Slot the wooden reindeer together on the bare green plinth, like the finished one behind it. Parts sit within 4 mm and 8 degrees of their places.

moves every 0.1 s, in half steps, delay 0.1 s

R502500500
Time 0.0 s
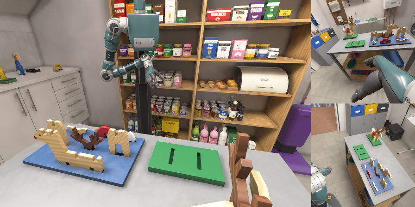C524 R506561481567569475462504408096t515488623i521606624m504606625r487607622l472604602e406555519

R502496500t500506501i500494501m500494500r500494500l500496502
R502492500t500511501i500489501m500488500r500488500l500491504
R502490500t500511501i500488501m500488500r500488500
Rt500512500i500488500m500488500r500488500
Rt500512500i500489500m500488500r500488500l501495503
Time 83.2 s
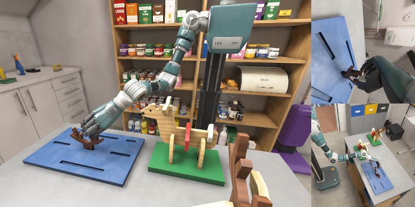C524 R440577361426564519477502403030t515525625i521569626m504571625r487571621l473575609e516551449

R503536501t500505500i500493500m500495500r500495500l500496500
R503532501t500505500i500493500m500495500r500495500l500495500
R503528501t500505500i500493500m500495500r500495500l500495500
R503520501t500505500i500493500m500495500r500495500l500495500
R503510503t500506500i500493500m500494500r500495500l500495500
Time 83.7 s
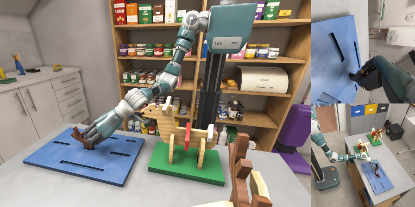C524 R440586361426564520477503403014t515532625i521559626m504563626r487564621l473568610e518552448

Rt500501499i500498499m500494500r500495500l500494500
Rm500494499r500495500l500494500
R503500501m500494500r500495500l500494500
Rt501507498i500493498m500500499r500493500l500492500
Rt501515496i499490497m500500499r500493500l500492500
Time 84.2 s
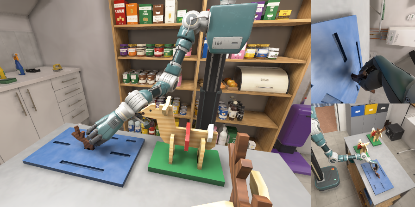C524 R440587361426564520477503403010t515532625i521557626m504555626r487556622l472559610e518552449

R503486501t502521494i499488497m500498498
R503466501t502522493i499488496m500496498r501497499
R507442502500496500500t502520493r501495498
R518422502501488502500i499487495
R534414504501478502500
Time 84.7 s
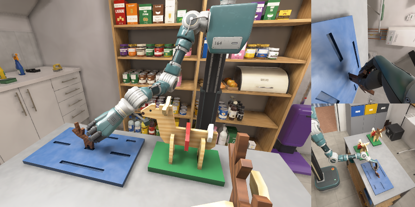C524 R440582361426564519478503403007t515534625i521557627m504555625r487552623l472551610e517552449

R549416505501468502500i499486495
R555420504503462501500
R559424503503460501500
R559426503503460501500t500519494r501495498
R559430503503460501500
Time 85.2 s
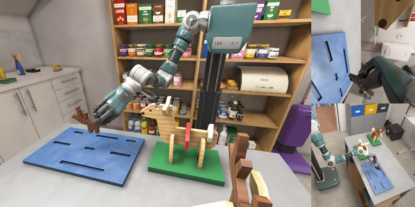C524 R451562361423563499504504400007t516534625i522557627m504555625r487552622l472551610e510550460

R560436505503458501500
R560440505503458501500
R560446507503460501500e459472527
R558450505503460501500e461472521
R558454505502460499500e461470521
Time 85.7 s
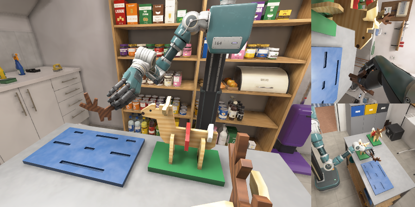C524 R466546361427563474539507408007t516534625i522556627m504555624r487551622l472551610e499544469

R554458507502460499500t499519493i498487495r501495497e459464520
R555462509503458501500e462464519
R553464509503458501500
R552464508503460501500
R550466506503460501500
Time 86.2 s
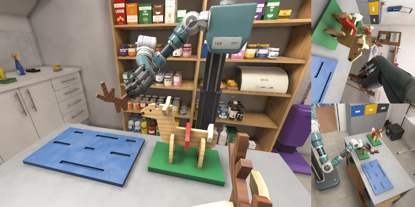C524 R480537361440564451569509428007t516534625i521557627m504555624r487551622l472551610e490536474

R550470506503460501500
R549472509503458501500e477472500
R549472509502458499500
R547474510502460499500t498519493m501498499
R544476509503462501500
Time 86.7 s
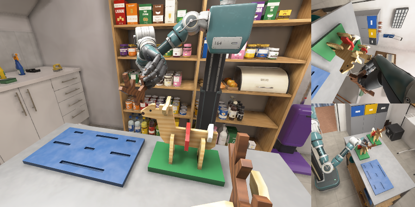C524 R493529363460565435589511457007t516534625i521557627m504555624r487551622l472551610e483529474

R542478508503466501500
R533488507503472501500
R523504504502480499500
R514514503500488500500
R509514501
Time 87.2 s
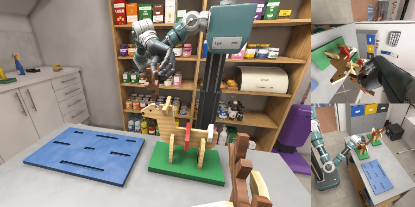C524 R502526364479566428598512482007t515534625i521556627m505555624r487551622l472551610e480525471

R505508502500498500500
hold
hold
R503500501
hold
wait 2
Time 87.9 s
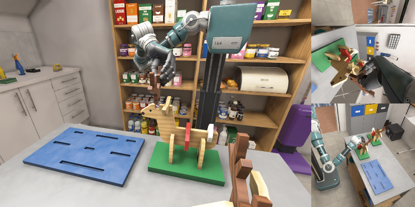C524 R503528364481566427598512485007t515534625i521556627m505555624r487551622l472551610e481526472

R504504500501500504500
R506510500502500506500t497519493
R506516500
R504518500
R503520503
R503520503
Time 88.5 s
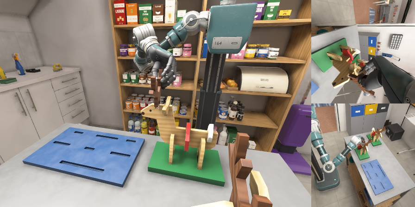C524 R504531364479566428598514485007t515534625i521556627m505555624r487551622l472551610e481526472

R503520501
R503520501
R503518501501500502500t498519494m500498500r502494497
R503514501
R503508501
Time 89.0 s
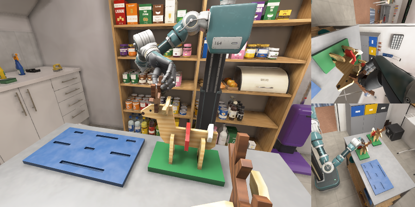C524 R503537364479566428598514485007t515534625i521556627m505555625r487551622l472551610e483528474

R503504501
Rr500495497
hold
hold
Rt499510497i500494498m500499499r501498499
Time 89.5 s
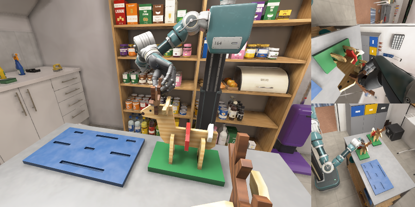C524 R503538364479566428598515485007t514533625i521556627m505555625r487551621l472551610e483528474

Rt501500500i501500500m500499500r501500500
R504496500t500499500i500501500m500501500r500501500l500501500
R504492500t500499500i499502500m500502500r500502500l500502500
R503480501t499499500i499502500m500503500r500502500l500503500
R503464501t500498500i500503500m500503500r500503500l500504500e495494491
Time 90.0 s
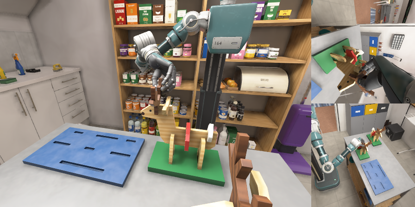C524 R504538364479567428598515485011t515531625i521558627m505556625r487552621l472552610e483528474

R503444501t500494499i500509499m500508500r501509500l500510500
R501432504t500490499i500513499m500513500r500514500l500517500
R494422517t500493499i500510499l500513500
R485422534r500510500l501508500
R473426553r500506500l500506500
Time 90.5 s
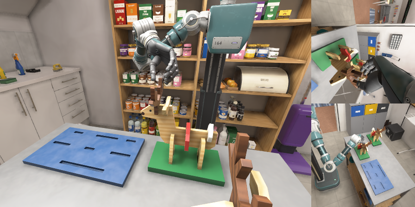C524 R503524365479567428598515485031t515523624i521570626m505568625r488566621l472568610e479523470

R464436568e486472548
R457456577e500490556
R452476574t500501500
R452492564
R456502552500500500500
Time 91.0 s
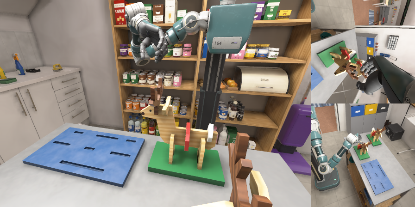C524 R493510381479566428598515485034t515522624i521571626m505571625r488572621l472574610e477518482

R472514532
R486522518
hold
R501506502
R503500501
